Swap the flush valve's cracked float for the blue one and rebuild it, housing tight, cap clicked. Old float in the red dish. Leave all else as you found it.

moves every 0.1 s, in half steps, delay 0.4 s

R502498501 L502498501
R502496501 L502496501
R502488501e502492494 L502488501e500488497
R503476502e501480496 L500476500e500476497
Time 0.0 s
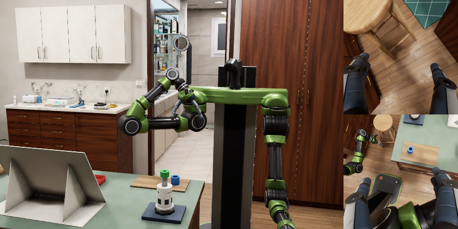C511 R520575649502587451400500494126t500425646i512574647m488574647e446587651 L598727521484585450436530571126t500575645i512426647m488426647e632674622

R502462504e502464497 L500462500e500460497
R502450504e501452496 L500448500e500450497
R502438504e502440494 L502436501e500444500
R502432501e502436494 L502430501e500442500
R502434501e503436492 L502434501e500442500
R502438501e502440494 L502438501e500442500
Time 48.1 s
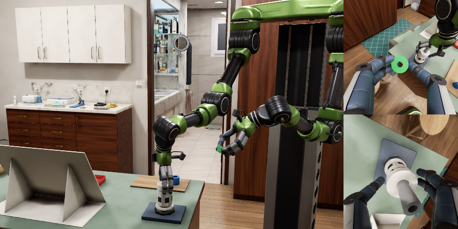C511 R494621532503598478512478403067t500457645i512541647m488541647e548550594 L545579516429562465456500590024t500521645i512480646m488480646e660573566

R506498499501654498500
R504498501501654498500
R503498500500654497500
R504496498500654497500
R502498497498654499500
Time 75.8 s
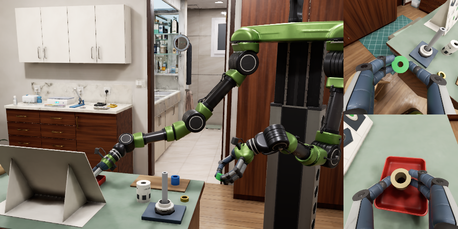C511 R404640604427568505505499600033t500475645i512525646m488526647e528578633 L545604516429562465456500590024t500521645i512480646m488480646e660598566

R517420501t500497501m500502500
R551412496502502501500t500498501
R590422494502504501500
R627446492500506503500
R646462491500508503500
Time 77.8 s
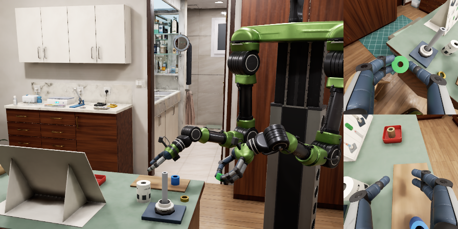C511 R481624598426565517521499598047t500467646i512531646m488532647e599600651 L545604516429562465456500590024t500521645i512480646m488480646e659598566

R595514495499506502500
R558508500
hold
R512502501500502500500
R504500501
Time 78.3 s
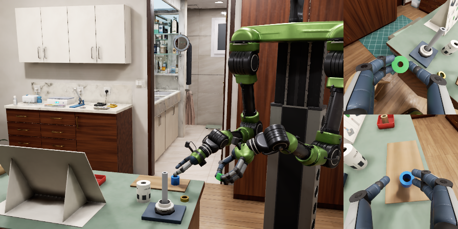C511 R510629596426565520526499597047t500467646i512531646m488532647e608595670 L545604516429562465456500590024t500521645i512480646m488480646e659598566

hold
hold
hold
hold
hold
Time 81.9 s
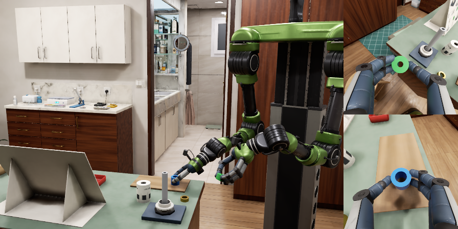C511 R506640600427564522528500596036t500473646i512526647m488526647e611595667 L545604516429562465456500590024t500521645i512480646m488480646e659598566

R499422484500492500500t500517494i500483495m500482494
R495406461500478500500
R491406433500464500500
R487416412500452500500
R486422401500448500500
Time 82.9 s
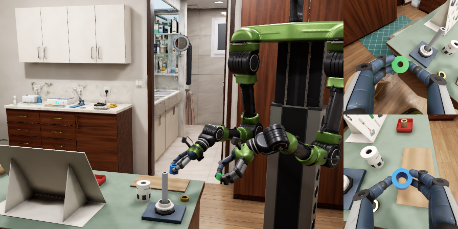C511 R503620585424565503503499600031t500477644i512525646m488525647e607597663 L545604516429562465456500590024t500521645i512480646m488480646e659598566

R485432395498444499500
R483434394500444500500t500523491i500479493m500478492
R483440394501444498500t500526490i500477492m500476491
R481446390501444498500
R481458390500446497500
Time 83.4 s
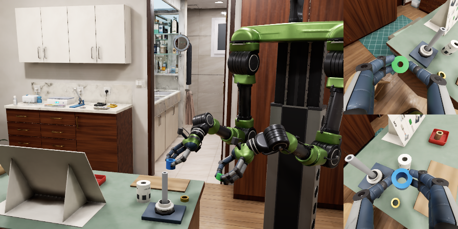C511 R500607564429566476467499594031t500477644i512525646m488525646e595600650 L545604516429562465456500590024t500521645i512480646m488480646e659598566

R482470395498450499500t500523491i500479493m500477492
R484480409498456499500t500517494i500484495m500482494
R490488437498470499500t500520493i500481494m500480493
Rt500519493i500482494m500481493
Rt500518494i500484495m500482494
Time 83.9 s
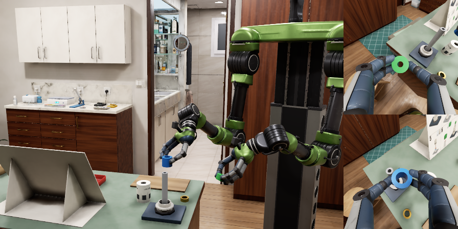C511 R496597542443567452435499576031t500477644i512524646m488525646e577599634 L545604516429562465456500590024t500521645i512480646m488480646e659598566

hold
hold
R502498501
hold
R502500501 L502494501
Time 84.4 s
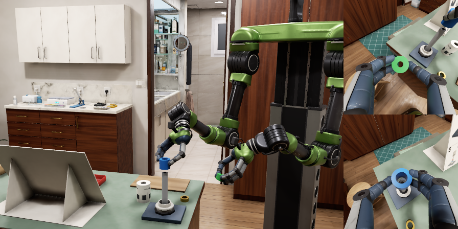C511 R495595532452567443424500565031t500476644i512525646m488525646e567596626 L545604516429562465456500590024t500521645i512480646m488480646e660598566

Re502490501 L502488501e498490499
Re505482504 L502478501e498480499
Re508472506 L502470501e500470500
Re510466507 L503462500e500462500
Re511460509 L503456500e500456500
Re513454510 L503450500e500450500
Re514450511 L502446501e500446500
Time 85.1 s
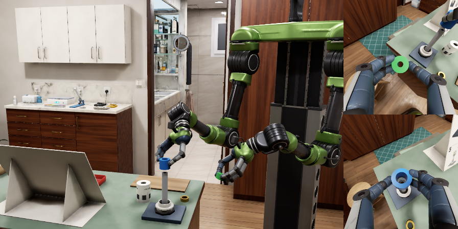C511 R495595532452567443424500564031t500476644i512525646m488525646e567595626 L545602516429562465456500590024t500521645i512480646m488480646e659597566

Re513448510 L502444501e500442500
Re513446510 L503442502t500473487m500522491e500442500
Re511448509 L503444502e500444500
Re510450507 L502446501e500446500
Re506454505 L502450501e498452499
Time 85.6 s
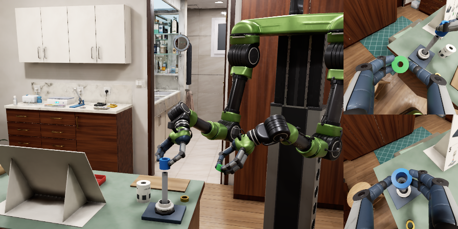C511 R495595532452567443424500564031t500476644i512525646m488525646e570588628 L545594516429562465456500590024t500521645i512480646m488480646e659589566

Re505460504 L502456501e498458499
R502496501e503468502 L502464501e498466499
Re502476501 L503472500e498474499
hold
hold
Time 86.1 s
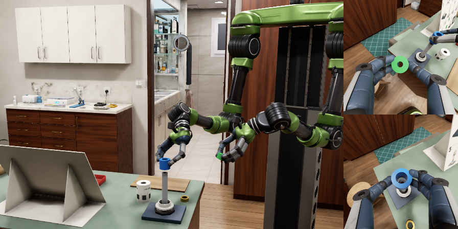C511 R495595532452567443424500564031t500476644i512525646m488525646e572578630 L545584516429562465456500590024t500521645i512480646m488480646e660578566

Rt500517495i500483495
hold
hold
R503508502
R505516504
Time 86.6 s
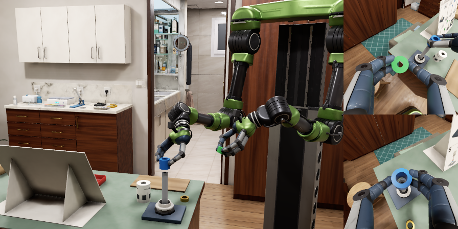C511 R495595532452567443424500564031t500476644i512525646m488525646e573573631 L545579516429562465456500590024t500521645i512480646m488480646e659573566

R505516504
hold
hold
hold
hold
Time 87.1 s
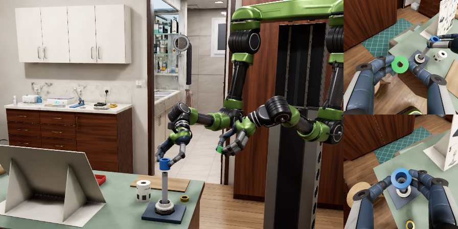C511 R495596532452567443424500564032t500476645i512524646m488524646e573573631 L545579516429562465456500590024t500521645i512480646m488480646e659573566

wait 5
R500504500504500501500
R500508497507500500500
R500510497
R501512498
R502512501
R502512501
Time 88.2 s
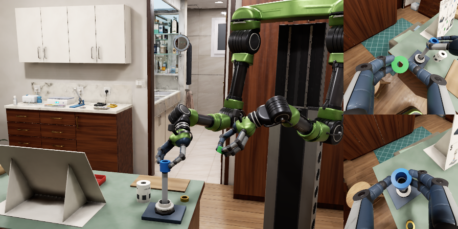C511 R495597532452567443424500564032t500476645i512524646m488524646e573574631 L545579516429562465456500590024t500521645i512480646m488480646e659573566

R503510502
hold
hold
hold
R502498501
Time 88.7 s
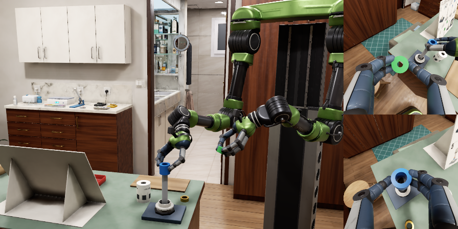C511 R495600532452568445424498564032t500476645i512524646m488524646e573573630 L545579516429562465456500590024t500521645i512480646m488480646e659573566

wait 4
R502496501
hold
hold
R502522501
R502548501
R503572502
R502582501
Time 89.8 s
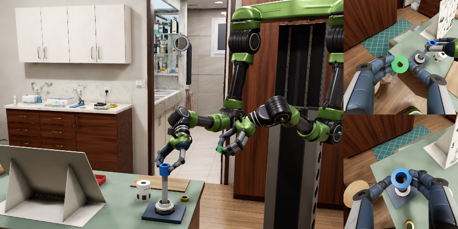C511 R494601532452568445424498564032t500476645i512524646m488524646e573573630 L545579516429562465456500590024t500521645i512480646m488480646e659573566

R502586501
R502586501
R502584501
R503580502
R503566502
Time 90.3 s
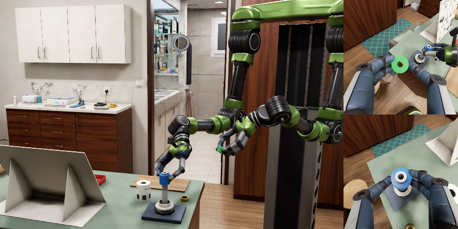C511 R494611532452568445424498564032t500476645i512524646m488524646e573573631 L545579516429562465456500590024t500521645i512480646m488480646e659573566

R503548502
R502526501
R502512501
hold
hold
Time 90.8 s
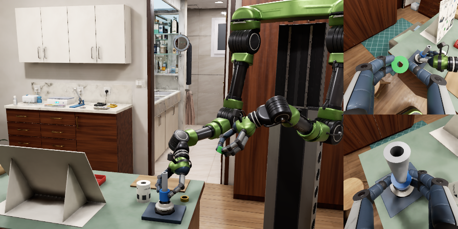C511 R494627532452568445423498564032t500476645i512524646m488524646e572573630 L545579516429562465456500590024t500521645i512480646m488480646e659573566

hold
Rt500514497i500488496m500486496
R503496502t500505499i500496499m500495499
Rt500499500i500501500m500501500
Rt500498499i500502500m500502500
R505496504t500497499i500503500m500503500
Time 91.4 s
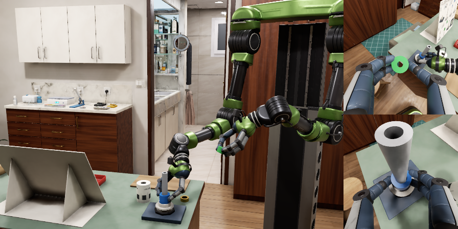C511 R494630532452568445424498564032t500476645i512524646m488524646e572573630 L545579516429562465456500590024t500521645i512480646m488480646e659573566

R508490509t500497500i500504500m500504500
R522470524t500492500i500508500m500508500
R538450542501502498500t500493501
R547450557507508490500
R549462561515514481500
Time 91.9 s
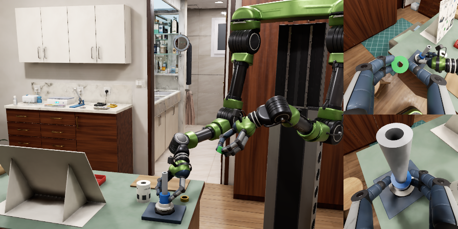C511 R495629532452568445424498564038t500472645i512527646m488527646e572573630 L545579516429562465456500590024t500521645i512480646m488480646e659573566

R541484555522520471500 L503498502
R533502548526522467500
R527512541527524465500
R524516541528526464500
R524516538528526464500
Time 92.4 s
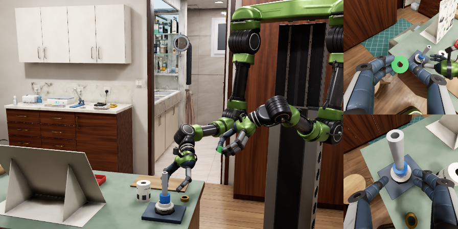C511 R502622541454573450426499567052t500465646i512534646m488534646e579575636 L545579516429562465456500590024t500521645i512480646m488480646e659573566

R525518540528526464500
R525518540526524462500
R525520540526524462500
R522518540525524464500
R521518539527524465500
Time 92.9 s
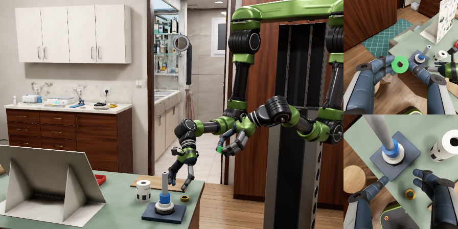C511 R507625549467590471439503579052t500465646i512534646m488534646e580575637 L545579516429562465456500590024t500521645i512480646m488480646e659573566

R522518537527524465500
R522518534524522468500
R516512525517516478500
hold
hold
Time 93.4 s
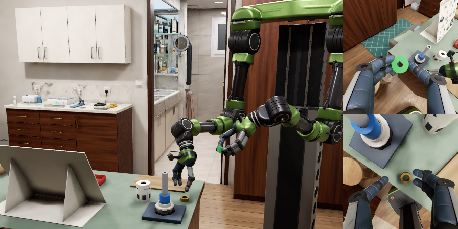C511 R512629557487599491453502588052t500465646i512534646m488534646e577574634 L545579516429562465456500590024t500521645i512480646m488480646e659573566

hold
hold
R502498501
R502502501t500501500
R502524501t500505499i500497500m500497500
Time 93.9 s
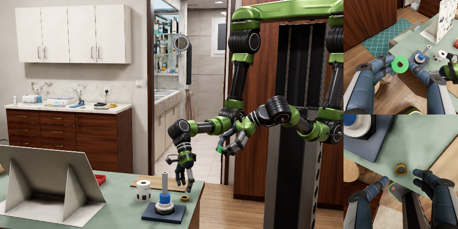C511 R514632561499600501461499592052t500465646i512534646m488534646e574574632 L545579516429562465456500590024t500521645i512480646m488480646e659573566

R502550501t500502500i500498500m500498500
R500568500t500505499i500496500m500496500
R499570502500500500500t500499500i500499500m500499500
R499550502
R502528501i500501500
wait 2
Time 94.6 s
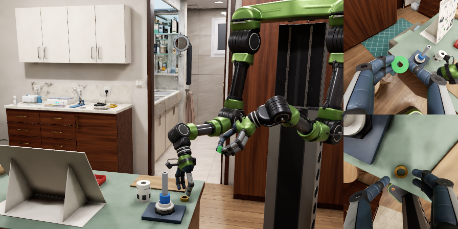C511 R514638561500600501461498592047t500468645i512532646m488532646e574574632 L545579516429562465456500590024t500521645i512480646m488480646e659573566

hold
hold
R502500501t500504500i500496500m500496500
Rm500495500
R502502501t500504500i500496500
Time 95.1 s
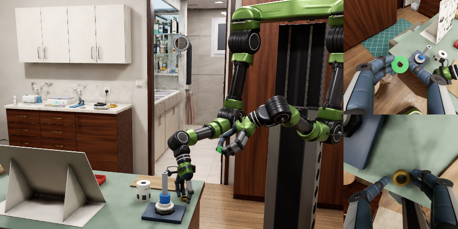C511 R514644561500600501461499592048t500467645i512532646m488532647e573574631 L545579516429562465456500590024t500521645i512480646m488480646e659573566

Rt500504500i500496500m500495500
Rt500504500i500496500m500495500
Rt500504500i500496500m500495500
Rt500504500i500496500m500495500
Rt500504500i500496500m500495500
Rt500504500i500496500m500499500
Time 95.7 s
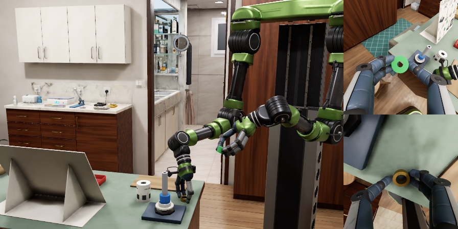C511 R514645561500600501461499592038t500472645i512527646m488526646e573574631 L545579516429562465456500590024t500521645i512480646m488480646e659573566

R502498501t500499500i500496500
Ri500496500m500501500
Rt500506498i500496499m500494498
R502496501t500519493i500489496m500486495
R500486500t500523491i500486495m500483494
R500454497t500520492
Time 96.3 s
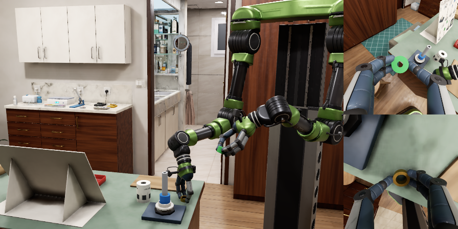C511 R514645561500600501461499592030t500475645i512521647m488523647e573574631 L545579516429562465456500590024t500521645i512480646m488480646e659573566

R496418492t500519493i500486495m500483494
R489388479500496500500t500519493i500485495m500482494
R478370463500494500500t500521492i500484494m500481493
R468364450500492500500t500523490i500482493m500479492
R462362441501492498500t500526489i500480492m500476491
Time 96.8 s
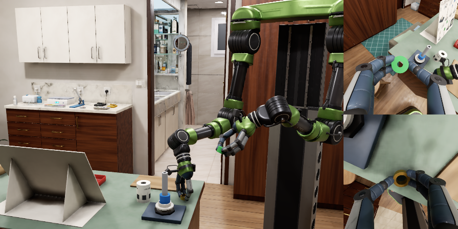C511 R514641561499600501461499592025t500478644i512520646m488521646e573574631 L545579516429562465456500590024t500521645i512480646m488480646e659573566

R456366433501490498500
R452374425500490500500
R444392412500490500500i500479492
R437416401500490500500
R441450406500492500500
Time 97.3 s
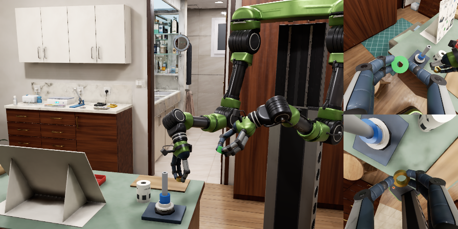C511 R509617553499600501457499590025t500479644i512520646m488521646e568572626 L545579516429562465456500590024t500521645i512480646m488480646e659573566

R450482421500494500500
R469498448
hold
hold
hold
